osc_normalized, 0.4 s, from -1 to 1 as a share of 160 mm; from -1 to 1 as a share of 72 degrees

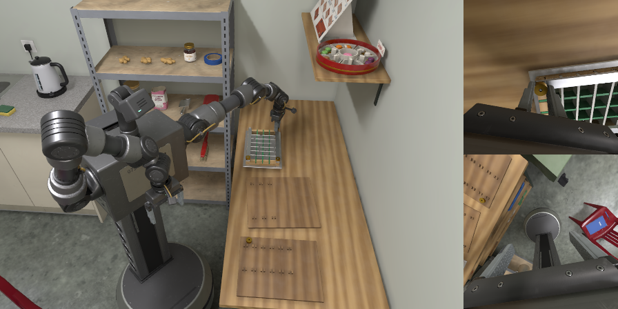R 289 -41 331, 0 0 -100, 0 -100 0, 110. L 31 898 63, 0 0 -100, 35 -94 0, 25. Base. Camera 1005 -411 1268, -54 52 -66, 70 72 -1

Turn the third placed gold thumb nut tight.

[0.000, 0.000, 0.000, 0.000, 0.000, 0.000, -1.00, 0.000, 0.000, 0.000, 0.000, -0.001, -0.609, 0.99, 0.000, 0.000, 0.000]
